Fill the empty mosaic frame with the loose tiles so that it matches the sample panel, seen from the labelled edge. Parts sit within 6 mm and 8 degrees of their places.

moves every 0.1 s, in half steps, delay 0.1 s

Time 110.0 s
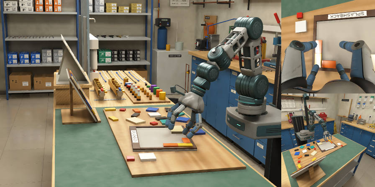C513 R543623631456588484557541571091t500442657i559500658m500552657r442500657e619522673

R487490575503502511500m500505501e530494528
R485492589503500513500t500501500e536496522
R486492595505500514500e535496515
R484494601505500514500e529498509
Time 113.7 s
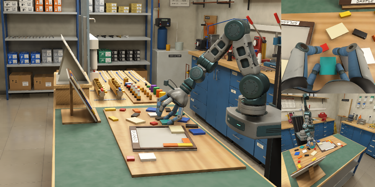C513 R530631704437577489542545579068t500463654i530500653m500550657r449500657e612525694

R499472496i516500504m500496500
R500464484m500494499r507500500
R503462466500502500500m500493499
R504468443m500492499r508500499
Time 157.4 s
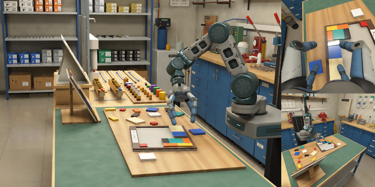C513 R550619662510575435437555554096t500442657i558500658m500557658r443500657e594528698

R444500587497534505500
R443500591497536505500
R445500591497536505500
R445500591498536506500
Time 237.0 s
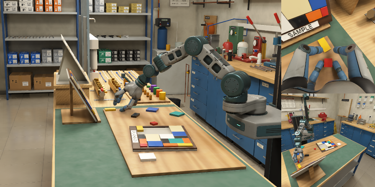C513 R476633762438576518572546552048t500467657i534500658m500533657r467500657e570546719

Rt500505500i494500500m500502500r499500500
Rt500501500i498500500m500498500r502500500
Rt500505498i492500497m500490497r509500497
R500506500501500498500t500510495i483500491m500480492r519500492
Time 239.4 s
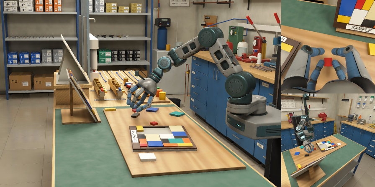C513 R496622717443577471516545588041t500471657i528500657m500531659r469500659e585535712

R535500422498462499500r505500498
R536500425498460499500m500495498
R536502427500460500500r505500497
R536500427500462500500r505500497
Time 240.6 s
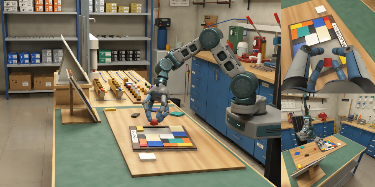C513 R520622667485577438443545569042t500470657i529500657m500531658r469500657e584535702

R531506436501466498500
R529508445500472500500
R521508458500478500500m500493498
R514510471500484500500
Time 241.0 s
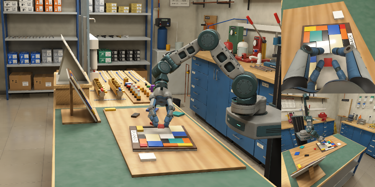C513 R527624654501577436429545554041t500470657i529500657m500530657r469500657e581537697

R509510482498490499500r508500498
R507508489498494499500
R501508496m500492498
R500506500r508500498
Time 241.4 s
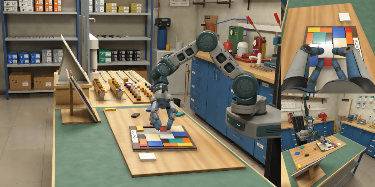C513 R529626650505577436425546548041t500470657i529500657m500531657r470500658e579538695

hold
hold
hold
R498504501
R495508503500498500500m500491497
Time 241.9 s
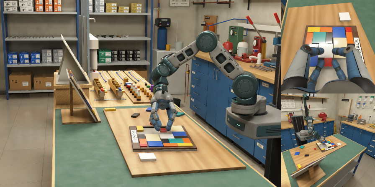C513 R529626650505576436425546548041t500470657i529500657m500531658r470500658e579539695

R495514503
R499518502e498514499
R501516498r509500497
R501510496t500494500i506500500m500497497r503500497
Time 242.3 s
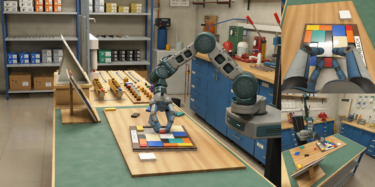C513 R528629651506576436425546547041t500470657i529500657m500530658r470500658e577541696

Rt500491500i510500500m500502497r497500497
R500498500501500498500m500504497r496500497
R499492498502500484500t500495500m500505498r495500498
R495490495503500472500t500501500i501500500m500503500r497500499
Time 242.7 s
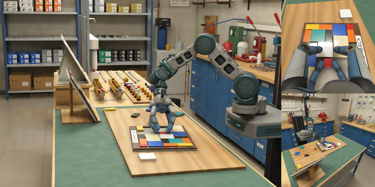C513 R528631650506577436425546547051t500463657i537500657m500533656r467500656e577542695

R497496497504500470500t500501500i499500500m500503502r497500502
R504496499502500476500
R524496502500500485500
R541500502
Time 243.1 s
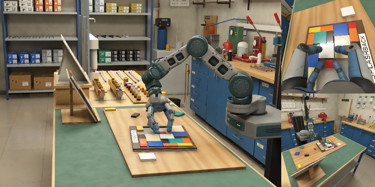C513 R528629650521575438435559549055t500463657i538500657m500537656r463500657e568545697

R534500503
R518500501
R504500501
hold
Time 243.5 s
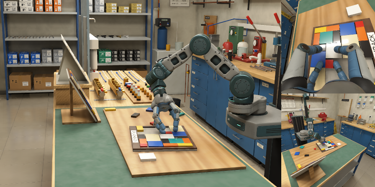C513 R535629650523575437437560549055t500463657i538500657m500537657r463500657e571542697

hold
hold
R502500501m500500501
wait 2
R492486500m500499500
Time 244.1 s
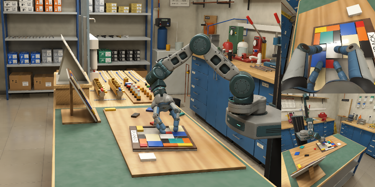C513 R535629650523575437437560549056t500463657i538500657m500538658r463500657e572542697

R483470495
R480468480
R483474461497500503500t500494500i506500500m500506499r494500500
R481478437494500507500
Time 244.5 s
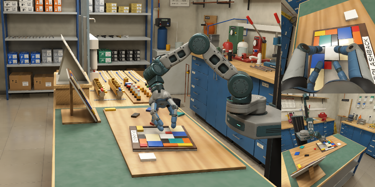C513 R532623647523575437437560549056t500462657i538500657m500537658r463500657e570541697

R477482420494498507500
R472486408494498509500t500492500i509500500m500509500r491500500
R470488401491498510500t500495500i506500500m500506500r494500500e487526455
R470492399491500510500t500488500i512500500m500512500r487500500e485526455
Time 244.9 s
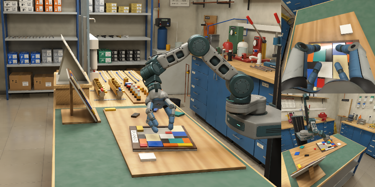C513 R526620630520573435433558545073t500454658i546500657m500546657r455500657e568543690

R470498401491500510500t500495500i505500500m500505500r494500500e482528456
R467500405491500510500t500492500i508500500m500508500r492500500
R469502405489498510500
R469506405489498510500
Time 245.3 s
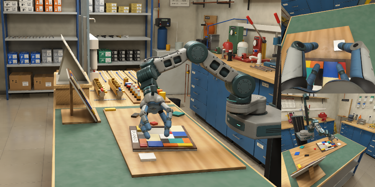C513 R520619608516571431428556541089t500445658i554500657m500554657r446500657e563549680

R468510407491500510500
R473510421491500510500
R479508437492500508500
R484510459495500505500
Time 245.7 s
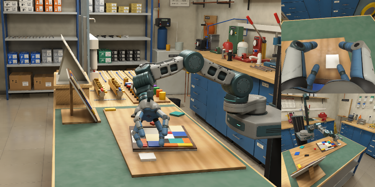C513 R514621590513567427424554536094t500443658i557500657m500557657r444500657e557559672

R488512476497500503500
R492510490
hold
hold
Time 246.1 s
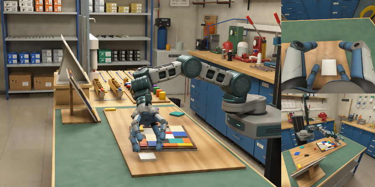C513 R512623585512566426423553535094t500443658i557500657m500557657r444500657e555564670

R500500500
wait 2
R497514503
R493526504
R493528502500502500500
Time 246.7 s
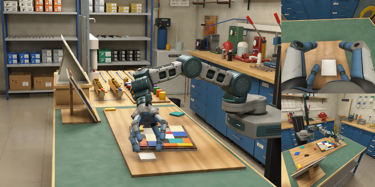C513 R512624585512566426423553535094t500443658i557500657m500557657r444500657e555565670

R498522501
R502514501
R500512500t500505500i495500500m500495500r505500500
R500510500
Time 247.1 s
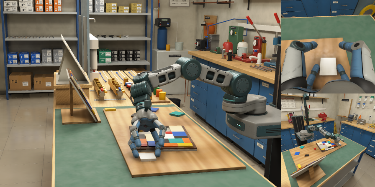C513 R511629585511566426423553536094t500443658i557500657m500557657r444500657e554567669

R500510500t500505500i495500500m500495500r505500500
Rt500505500i495500500m500500501r499500500
Rt500501500i499500500m500499500r501500500
Rt500505499i491500499m500491499r509500499
Rt500511497i481500496m500480496r520500496
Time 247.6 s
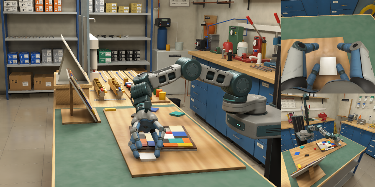C513 R511630585511566426423553536084t500450658i551500657m500553657r447500657e554567669

Rt500518495i472500492m500470492r530500492
Rt500511497i482500495m500475494r525500494
R501500498t500492503i513500503m500497501r503500501
R501494498t500487504m500497501r503500501
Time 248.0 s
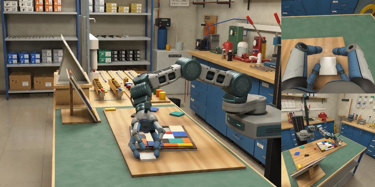C513 R511630585511567426423553536067t500465653i528500652m500550657r450500657e554567669

R500482500m500496501r504500501
R499472504m500494500r506500500
R500464516m500492499r507500499e510484509
R502464533i501500500m500492499r508500499
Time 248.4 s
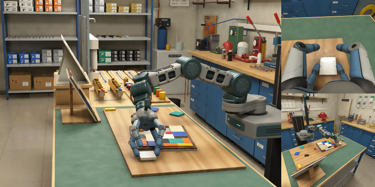C513 R511627585511567426423553536081t500452657i547500657m500552658r448500658e554565670

R503468552500502500500m500491499r509500499
R502478571t500498500i502500500m500492499r507500499
R503486585500502500500r508500499
R505492592500502500500m500492499
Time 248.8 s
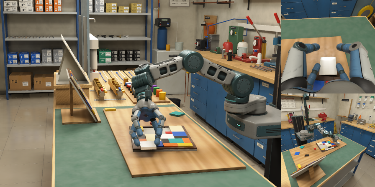C513 R511620596510566426424553537081t500452657i548500657m500552658r448500658e558558675

R504496596500502500500m500491498
R504498596501502498500r509500498
R502500596501502498500e510486548
R502500598m500490498
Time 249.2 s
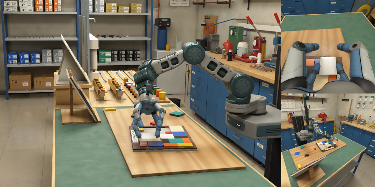C513 R512619616508566425424553538082t500450657i550500657m500551658r448500658e561551685

R504502596502502501500r510500498
R502506596t500499500i502500500m500491498r508500498
R505508584501502498500
R502508573501502498500
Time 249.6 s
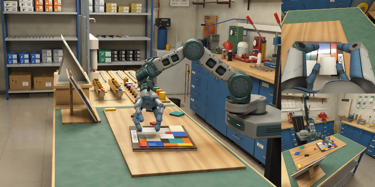C513 R513620637506566425425552540082t500450657i550500657m500551658r448500658e563548696

R502508554t500499500m500492499r509500498
R502508540
R502510523
R498510514
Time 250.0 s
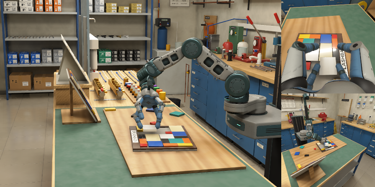C513 R513621649506566425426553541083t500449657i551500657m500551657r448500657e563547703

R498508506500502500500r509500499
R499504502
hold
hold
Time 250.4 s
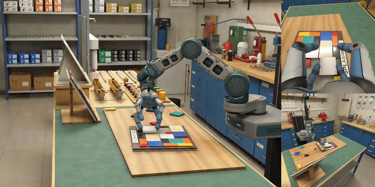C513 R513623651505566425426553541083t500449657i551500657m500551657r448500657e563548704

R499506502r510500499
R501510502500502500500
R501514502500504500500e502510499
R502516501e503514497
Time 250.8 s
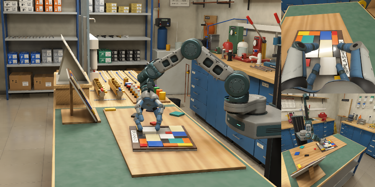C513 R513625652505566425426553542083t500449657i551500657m500551657r449500657e563548704

R500516500
R498512499t500494500i506500500m500498499r503500500
R501504498t500491500i509500500m500502499r498500500
R501496498501500502500m500504499r497500500
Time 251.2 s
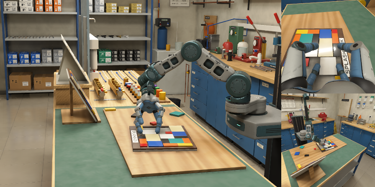C513 R513628652504566425427553542087t500446657i553500657m500552657r448500657e563551704

R505492497500500515500m500504500r496500500
R505488495499500529500t500501500i501500500
R485490494498500522500t500501500i499500500m500503500r498500500
R462496496m500502500r498500500
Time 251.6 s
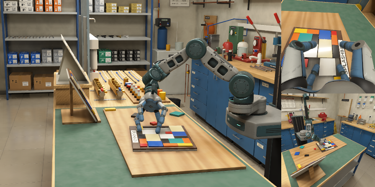C513 R514626651496566425420543542096t500441657i559500657m500556657r444500657e568548702

R461502500
R482500499r498500500
hold
R494502498
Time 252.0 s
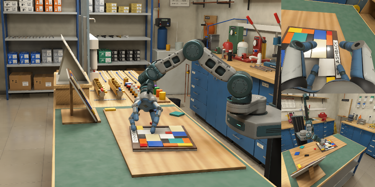C513 R508625650495566425420543542097t500441657i559500657m500558657r441500657e565550702

R496502501
hold
hold
R506486502
R514472504r501500501
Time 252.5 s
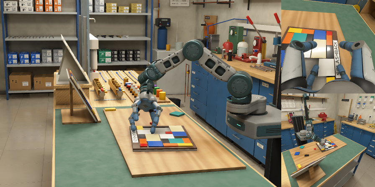C513 R508625650496566425420543542097t500441657i559500657m500558657r441500657e565550702

R506470516500506500500
R490478532502512501500t500506500i494500500m500494500r506500500
R473488557502520499500t500512500i488500500m500488500r512500499
R464494573503526497500t500512500i488500500
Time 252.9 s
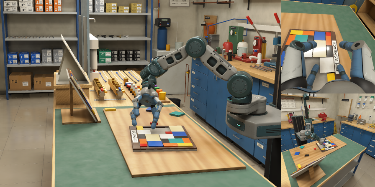C513 R508620654491566425422542546096t500442657i558500657m500557657r442500658e568545703

R457498588503532497500t500512500i488500500m500488501r512500500
R453500595503536497500t500512500i488500500m500489500r512500500e506502534
R454502600503538495500t500510500i489500500m500489500r512500500e506506533
R454504600503538495500t500505498i492500498m500492498r507500498
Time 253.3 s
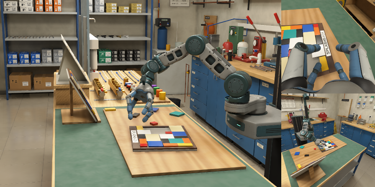C513 R499619672476568430436543564066t500458658i544500658m500543658r456500657e570544710

R454504600503538497500t500503500i496500500m500496500r504500500
R453504601501536496500t500506499i492500498m500492498r508500498
R454504600502536494500t500512497i483500495m500484495r517500495
R454504600502538494500t500502500i496500500m500497500r503500500
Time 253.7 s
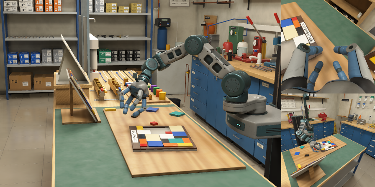C513 R488620694461570440458544579051t500465657i535500657m500535657r465500657e569545718

R455502600503538497500t500496501i505500502m500505502r495500502
R457504602501538496500e494510530
R455504602502536494500t500496501e488518530
R455504600502536494500
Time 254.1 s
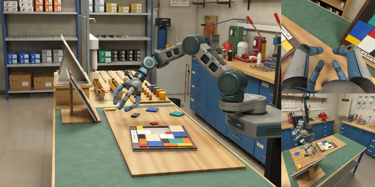C513 R478621717449572453483545588048t500466657i533500657m500533657r467500657e568546725

R456504598501538496500
R455504600499538496500
R454506600499538496500
R456508596499536496500
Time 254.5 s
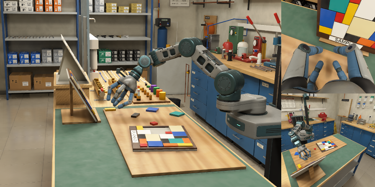C513 R468622739442575468510545589051t500465657i535500658m500535657r465500657e564549732

R462510581499530498500
R471510565501524498500
R481512543501518498500
R488510524500510500500
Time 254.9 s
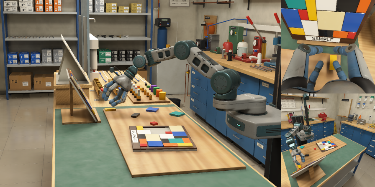C513 R460625758439577481531546583051t500465657i535500658m500535657r465500657e559554740

R495508511
R499506504e501512498
Re501510496
hold
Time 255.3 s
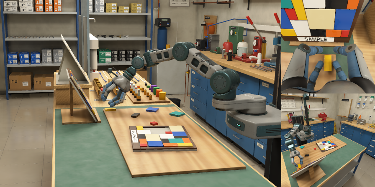C513 R458626761438577484535546582051t500465657i535500658m500535657r465500657e558556741

hold
hold
hold
hold
R500514500
